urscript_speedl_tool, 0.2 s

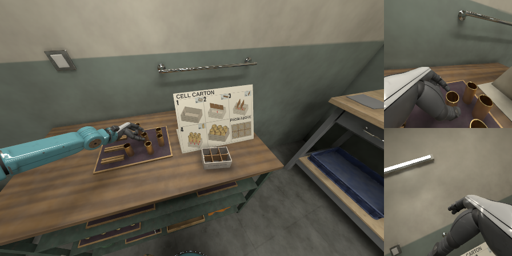R 47 -46 270, -84 26 47, 37 -34 86, 96, tips 15 -12 123, 21 106 124, 4 106 125. L -253 466 464, 71 68 18, 25 -1 -97, 27, tips 15 -17 124, 15 -76 125, 6 -44 74. Base. Camera 545, 0 67 74, 100 0 0

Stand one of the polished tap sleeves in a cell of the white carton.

speedl(in_tool([0.000, 0.000, 0.000, 0.00, 0.00, 0.00]), a=5) # right
rq_move(0) # right
set_thumb([0.000, 0.000, 0.000]) # right
set_index([0.000, 0.000, 0.000]) # right
set_middle([0.000, 0.000, 0.000]) # right
speedl(in_tool([-0.003, -0.001, 0.013, 0.00, 0.00, 0.00]), a=5) # left
rq_move(200) # left
set_thumb([0.000, -0.011, 0.000]) # left
set_index([0.000, 0.013, 0.000]) # left
set_middle([0.000, 0.000, 0.000]) # left
set_base([0.000, 0.000, 0.00])
